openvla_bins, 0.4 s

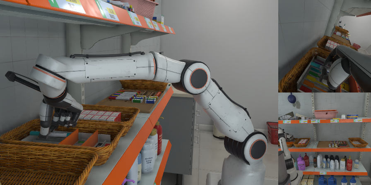R -294 139 902, -29 91 31, 18 -26 95, 0, tips 24 52 154, 26 81 157, 9 64 89, -15 61 79, -31 60 72. Base. Camera 357, 1 -98 -19

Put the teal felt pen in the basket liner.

127 133 125 127 128 129 0 129 128 129 128 128 128 128 128 128 128 128 128 128 128 128 128 128 128
